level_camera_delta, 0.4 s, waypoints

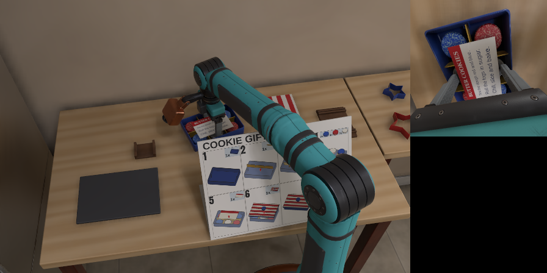R -13 1051 950, 0 100 0, 42 0 -91, 88. Base. Camera 1088, -3 76 65, 100 3 0

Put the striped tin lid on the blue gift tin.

R517471503 B500500500
